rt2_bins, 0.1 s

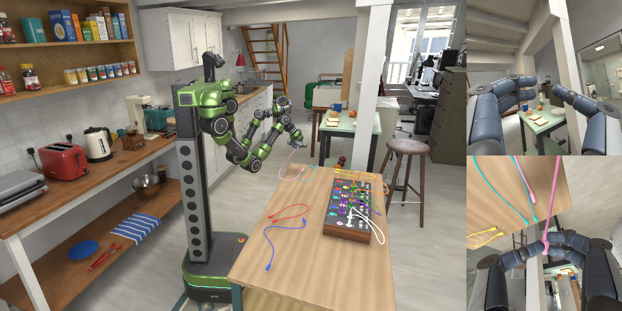R 560 213 179, 25 42 -87, -79 61 7, 2, tips 0 -8 126, 12 11 130, -12 11 130. L 497 474 450, 69 52 51, 69 -69 -22, 21, tips 0 20 130, 12 -18 131, -12 -18 131. Base. Camera 353 -1549 877, -12 91 -39, 99 11 -5

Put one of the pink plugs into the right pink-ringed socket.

0 128 115 140 149 127 120 255 128 128 128 128 128 128 128 128 128 128 128 128 128 128 128 213 128 128 128 128 128 128 128 128 128 128 128 128
